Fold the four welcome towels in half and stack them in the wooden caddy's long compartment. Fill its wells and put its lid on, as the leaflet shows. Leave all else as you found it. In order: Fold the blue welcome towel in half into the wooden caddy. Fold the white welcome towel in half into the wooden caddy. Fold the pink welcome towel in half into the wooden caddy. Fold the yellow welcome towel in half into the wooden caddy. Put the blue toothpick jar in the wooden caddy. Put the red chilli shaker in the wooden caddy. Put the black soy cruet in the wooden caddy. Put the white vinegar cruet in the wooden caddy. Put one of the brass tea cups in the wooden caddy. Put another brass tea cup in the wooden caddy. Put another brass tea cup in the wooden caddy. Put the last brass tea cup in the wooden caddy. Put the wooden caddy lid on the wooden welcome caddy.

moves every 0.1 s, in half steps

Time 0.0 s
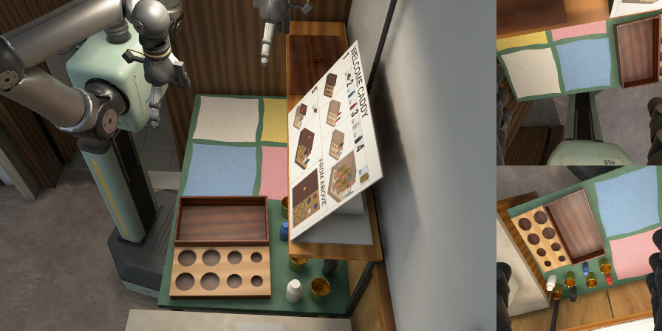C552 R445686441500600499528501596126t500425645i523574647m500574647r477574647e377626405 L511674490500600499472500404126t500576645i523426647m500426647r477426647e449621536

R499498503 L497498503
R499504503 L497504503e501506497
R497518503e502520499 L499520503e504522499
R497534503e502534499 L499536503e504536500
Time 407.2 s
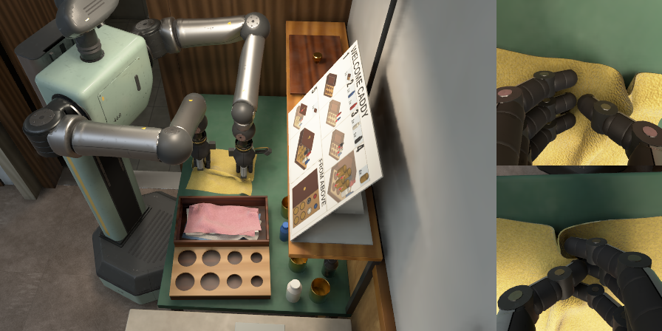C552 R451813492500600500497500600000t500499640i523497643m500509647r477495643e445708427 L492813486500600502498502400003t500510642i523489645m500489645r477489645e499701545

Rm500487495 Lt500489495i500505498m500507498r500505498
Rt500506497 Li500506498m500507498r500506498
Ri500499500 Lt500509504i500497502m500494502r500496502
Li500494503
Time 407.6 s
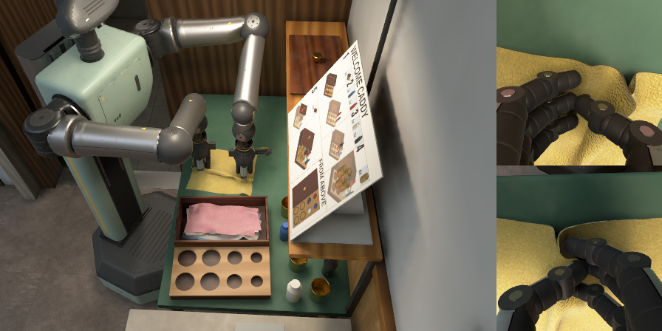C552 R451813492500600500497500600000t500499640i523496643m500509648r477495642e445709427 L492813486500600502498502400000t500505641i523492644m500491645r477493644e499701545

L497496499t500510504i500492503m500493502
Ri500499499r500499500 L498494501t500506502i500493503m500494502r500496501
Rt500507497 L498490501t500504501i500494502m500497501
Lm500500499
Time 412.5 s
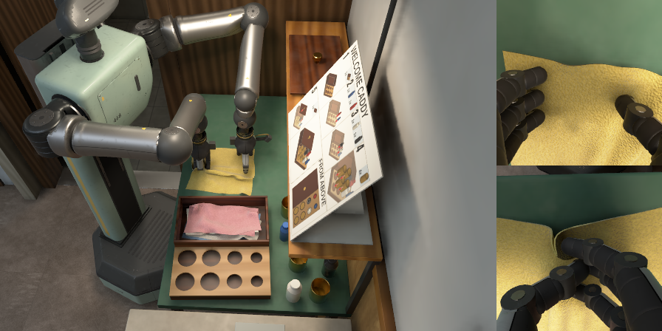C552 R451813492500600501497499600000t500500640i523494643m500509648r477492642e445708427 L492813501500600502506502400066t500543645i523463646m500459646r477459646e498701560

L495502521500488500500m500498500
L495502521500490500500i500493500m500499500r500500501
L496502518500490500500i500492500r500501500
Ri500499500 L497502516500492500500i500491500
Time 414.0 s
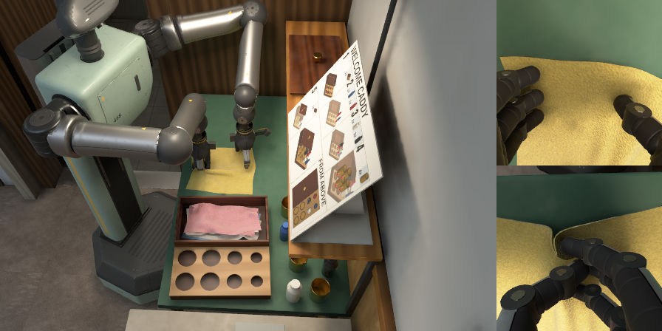C552 R451813492500600500497500600000t500500640i523494643m500509648r477492643e445708427 L492813505500600502515502401065t500542645i523456647m500459647r477458647e497701565

L496488501t500501500i500502500r500501500
L497492499i500503500
hold
hold
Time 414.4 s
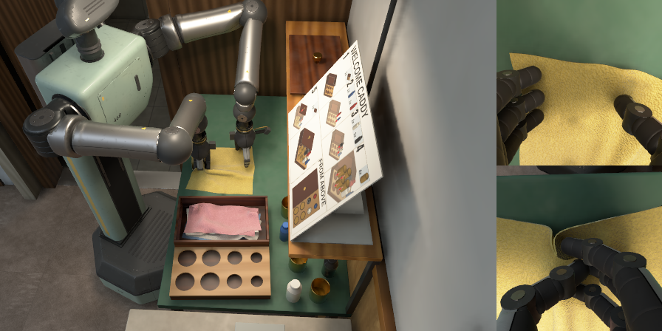C552 R451813492500600500497500600000t500500640i523494643m500509648r477492643e445708427 L492811505500600502515502401065t500543645i523458647m500460647r477458647e497700566

L497498499t500499500i500500499
L495494493500502500500t500496500i500503500m500504500r500503500
L495492487500506500500t500495500i500505500m500505500r500505499
L496490482500506500500t500495500m500505500
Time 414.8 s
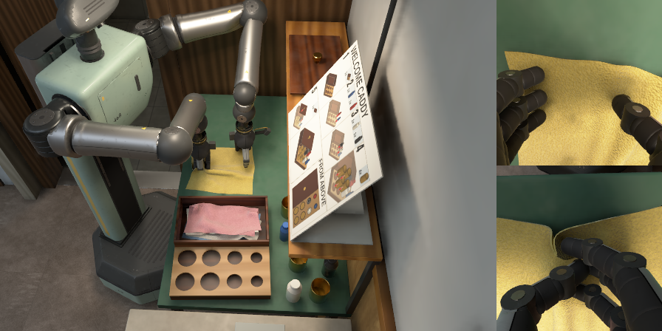C552 R451813492500600500497500600000t500500640i523494643m500509648r477492643e445708426 L491810504500600502512502401059t500540645i523461647m500463647r477461647e497700565

L495492481500506500500t500496500i500505500m500504500r500505500
L496494482500506500500t500497500i500501500m500502500r500501500
L494496483500506500500t500491499i500504500m500505500r500505500
L492498479500506500500t500499500i500501500m500501500r500501500
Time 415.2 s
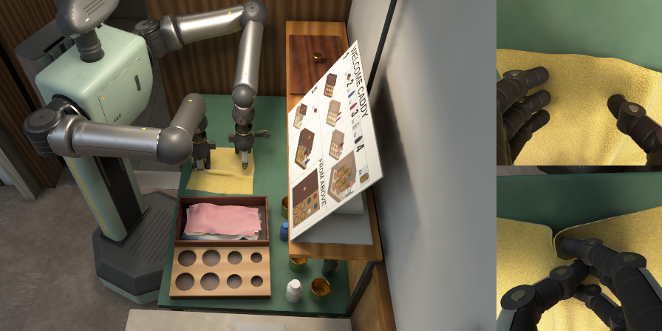C552 R451813492500600501497500600000t500500640i523494643m500509648r477492643e445708426 L491809500500600502508502400050t500534645i523465647m500466647r477465647e497699561

L493500477500506500500i500502500r500501500
L493500477500506500500
L494500479500506500500m500499500
L494502483500504500500
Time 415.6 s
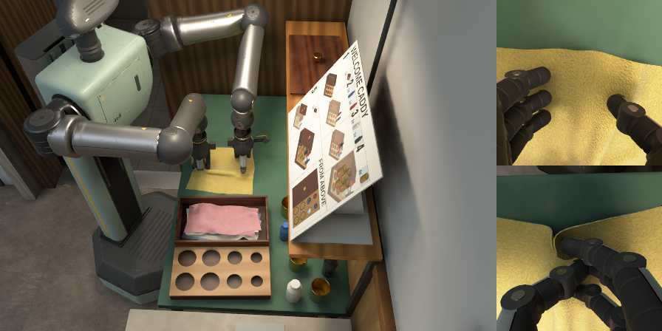C552 R451813492500600501497499600000t500500640i523494643m500509648r477492643e445708427 L490810495500600502504502400052t500536645i523466647m500466647r477466647e498700556

L493504488500504500500
L495508493
L499512496
hold
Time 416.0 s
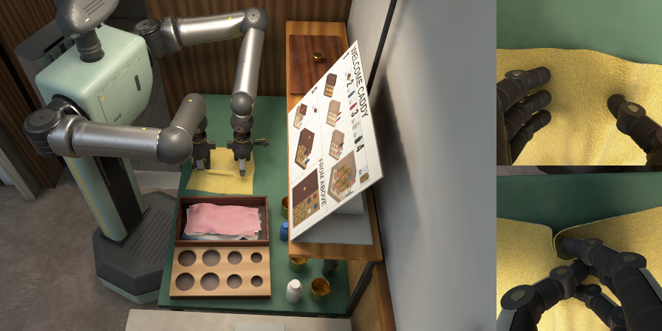C552 R451813492500600501497499600000t500500640i523494643m500509648r477492643e445708427 L490812494499600502502502400052t500536645i523466647m500466647r477466647e498701554

L497502499
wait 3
L498500501
L498502501
L497504499
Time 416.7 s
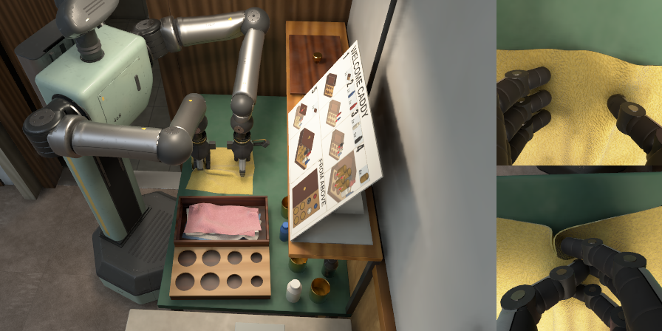C552 R451813492500600501497499600000t500500640i523494643m500509648r477492643e445708427 L490812494500600502502502400052t500536645i523466647m500466647r477466647e498702554

L497504499
L497504499
L497506499
hold
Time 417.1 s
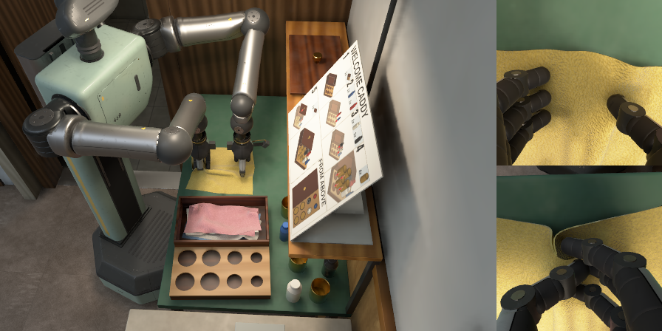C552 R451813492500600500497500600000t500500640i523494643m500509648r477492643e445708427 L490813494500600502502502400052t500535645i523465647m500466647r477465647e499702554

L498504501
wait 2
L498504501502500499500t500497500i500504500m500504500r500503500
L497506499t500493500i500507500m500507500r500507500
L497506499503500501500t500490500i500510500m500510500r500510500
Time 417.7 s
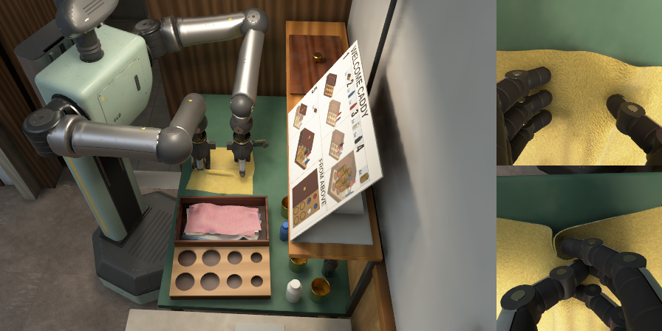C552 R451813492500600500497500600000t500500640i523494643m500509648r477492643e445708427 L490813493500600502502502400049t500535645i523466647m500468647r477467647e499702553

Lt500488500i500512500m500512500r500512500
L497508503504500500500t500501500i500512500m500512500r500512500
Li500513500m500511500r500511500
L496510508506500500500i500506500m500505500r500505500
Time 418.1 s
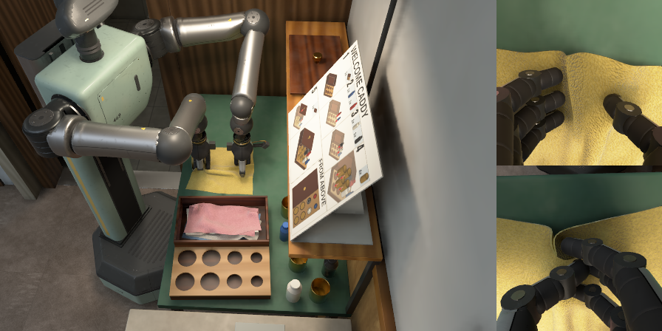C552 R451813492500600501497499600000t500500640i523494643m500510648r477492643e445708427 L490813493500600503502503400035t500533645i523477647m500480647r477480647e499702552

Li500506500m500504500r500504500
L496510501505500502500t500487498i500506498m500505498r500504498
L498510501507500502500t500475494i500512496m500510496r500510496
Lt500466488i500517493m500515494r500515494
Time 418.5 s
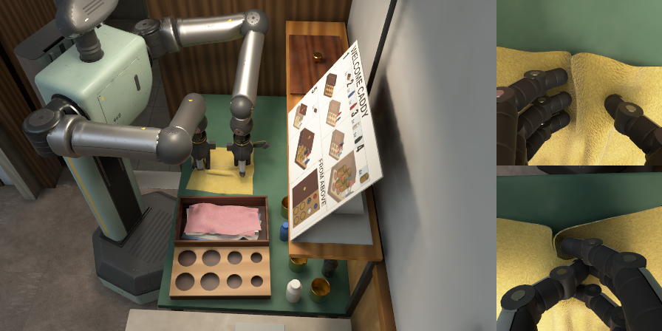C552 R451813492500600501497499600000t500500640i523494643m500510648r477492643e445708427 L490813493500600504502504400026t500531644i523483646m500487645r477486645e499702550

Lt500468488i500514495m500513495r500513495
L496506508504500500500t500477490i500511496m500511496r500511496
Lt500486495i500508499m500511498r500508499
Lt500489497m500511498
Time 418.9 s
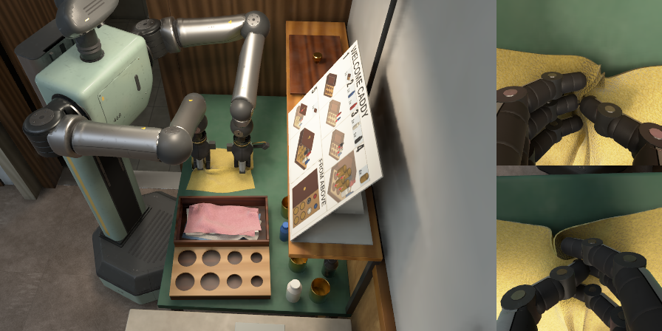C552 R451813492500600500497500600000t500500640i523494643m500509648r477492643e445708427 L490814494500600507502507400000t500510638i523498641m500492643r477498641e499702549

L497502499t500492497i500502501m500511498r500504500
Lt500494499i500500502m500509499r500502501
Lt500498500i500498502m500508499r500500501
Lt500501502i500496503m500506500r500499502
Lt500500501i500498502
Lt500493498i500502500m500509498r500503500
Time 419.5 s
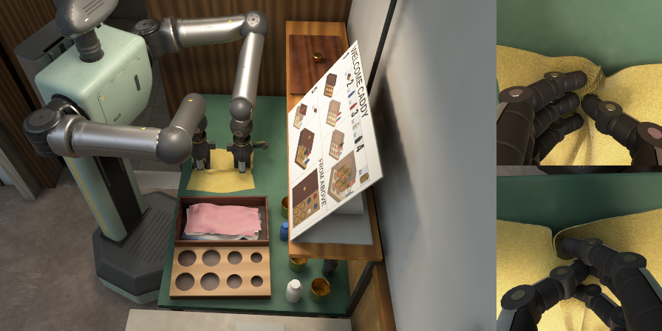C552 R451813492500600501497499600000t500500640i523494643m500510648r477492643e445708427 L490813494500600507502507400001t500512642i523497644m500494646r477498644e499702549

Lt500489496i500505498m500511497r500506498
Lt500488495i500505498m500512496
Li500504498r500505498
Lt500488495i500503499m500513496r500505498
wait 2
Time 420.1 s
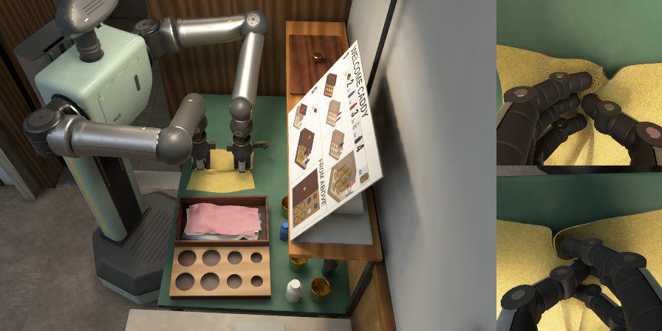C552 R451813492500600501497499600000t500500640i523494643m500510648r477492643e445708427 L490813494500600507502507400000t500511642i523502642m500494646r477503644e499702549

hold
Lt500487494
hold
L498506501
R497498499 L498504501
R497494499 L498500501
R498490501 L498496501
R498486501 L498492501i500502500
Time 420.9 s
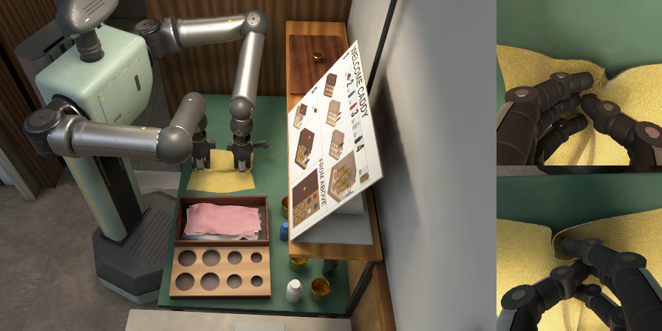C552 R451812492500600500497500600000t500501640i523494643m500510649r477492643e445708426 L490812494500600507502507400000t500510642i523503642m500493647r477503643e499701549

R497484499 L497486499m500514494r500504498
R497482499m500484493 L497484499497500499500m500515494
R497482499 L497482499t500489495i500502500
R497484499 L497482499498500501500r500503499
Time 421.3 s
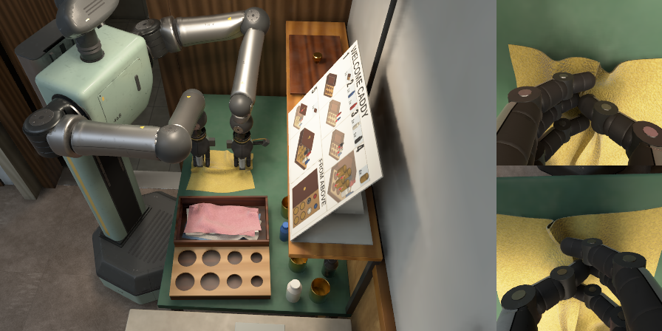C552 R451808492500600501497499600000t500501640i523493643m500510649r477492642e445706426 L490809494500600506502506400000t500508641i523505643m500493648r477505643e498700551

R497486499 L497482499498500501500m500516493r500503499
R497486499 L498484501497500499500t500489495r500504499
R498484501 L498484501497500499500m500517493
R498484501t500503499i500504501m500487495r500505501 L497482499
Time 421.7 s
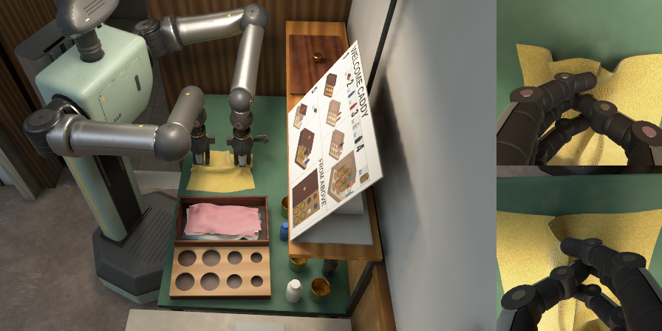C552 R451805493500600500497500600000t500501640i523493643m500510649r477492642e445704425 L490806494500600504502504400000t500508641i523505642m500493649r477506643e498698553

R497488499 L497484499498500501500i500501500
R497490499t500502500i500504501r500505502 L497488499t500488494r500504498
R497492499t500498501i500504502m500490496r500505502 L497492499m500517492
R497494499t500493502i500506502m500494497r500506502 L498494501i500501499
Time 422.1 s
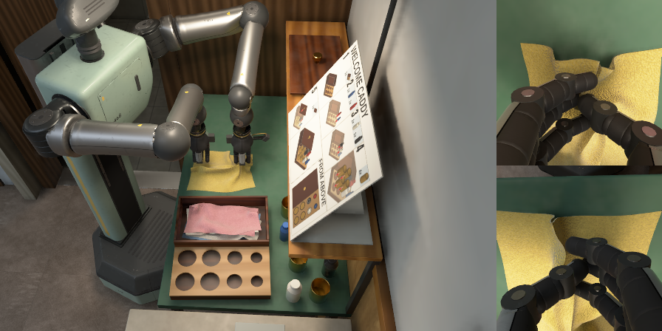C552 R451803492500600501497500600000t500499641i523498644m500510649r477498644e445703425 L490804494500600503502503400000t500508642i523506643m500493649r477506643e498697555

Rt500493502i500505502m500494498r500505502 Lm500518492
hold
Rt500497501m500495498
hold
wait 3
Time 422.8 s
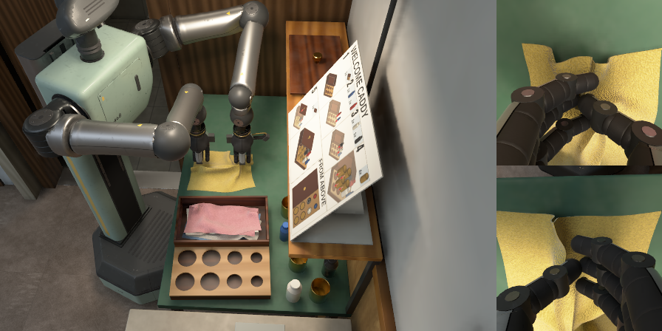C552 R451803492500600500497500600000t500493643i523502646m500507648r477502646e445703425 L490803494500600503502503400000t500508642i523507642m500493649r477506643e498697555

R495498498500502500500t500497501i500502501m500499499r500503501
R493498494500504500500t500489502i500512501m500508499r500512501
R493498494500504500500t500480502i500522501m500517499r500522501
R492498495500504500500t500478501i500522500m500519499r500522500
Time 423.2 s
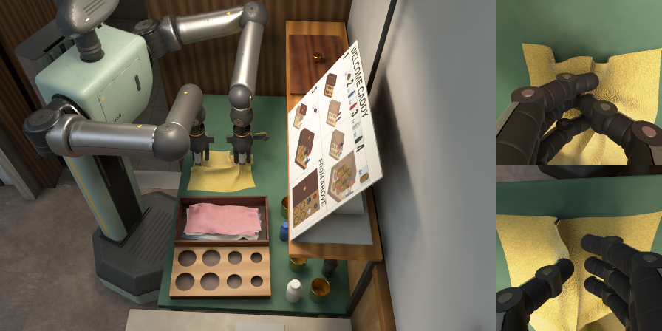C552 R450803492500600500500500600016t500482644i523515647m500516647r477515647e444703424 L490804494500600503502503400000t500508642i523507642m500493649r477506643e498697555

R491498493500504500500i500517500m500516500r500517500 L497498499
R491498493500504500500t500491500
R492500495
R493500494502502499500m500501500
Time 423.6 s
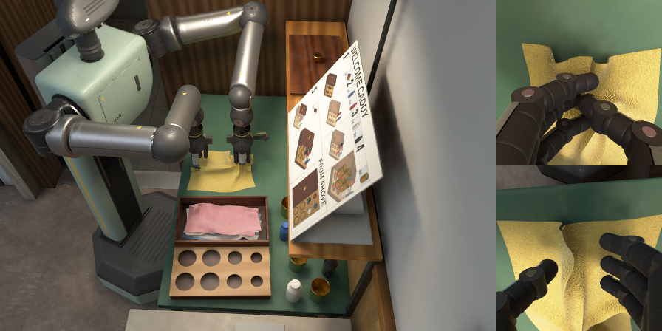C552 R449803490500600501502499600040t500470645i523527647m500528647r477527647e444703423 L490803494500600503502503400000t500508642i523507642m500493649r477506643e498697555

R493502492
R493504492
hold
R496500500
hold
